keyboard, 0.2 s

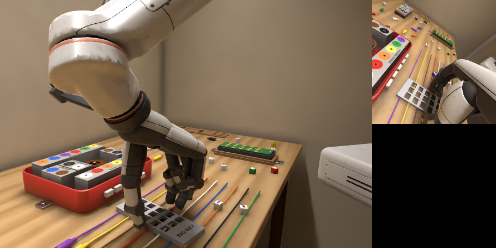R -41 250 450, 1 100 2, 64 -2 77, 68, tips 21 22 176, 34 111 178, 9 111 178, -14 57 94, -30 55 85. Base. Camera 281, 1 21 98, 100 -3 0

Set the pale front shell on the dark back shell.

> f8
